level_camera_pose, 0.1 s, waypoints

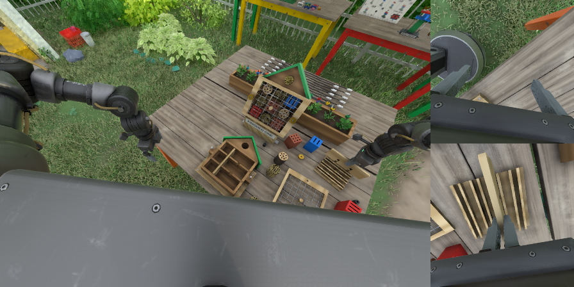R 680 687 264, 0 100 0, 76 0 65, 8. L -281 617 313, 0 100 0, 6 0 100, 110. Base. Camera 778, 0 88 48, 100 0 0
R670672316500600500576500565008 L430654328500600500506500600110 B500500500

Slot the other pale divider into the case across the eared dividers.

R670671316500600500577500564000 L430654328500600500504500600110
